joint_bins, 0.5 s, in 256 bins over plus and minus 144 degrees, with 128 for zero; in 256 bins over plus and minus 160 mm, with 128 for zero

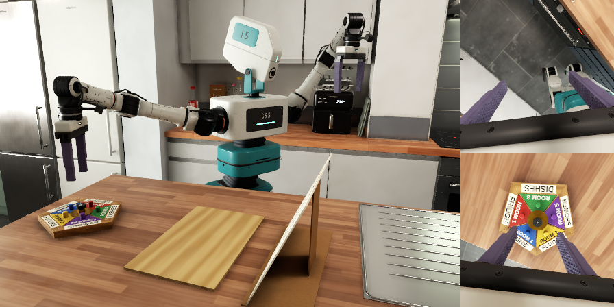R joints 51 114 -44 57 -83 106 76, 144 -762 157, 0 0 -100, 82 -58 0, 80. L joints -16 147 51 79 144 -113 36, 363 250 376, 0 0 -100, 0 -100 0, 128. Torso joints 355. Base. Camera 1263 -991 488, -78 57 -25, 59 81 0

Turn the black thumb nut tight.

done
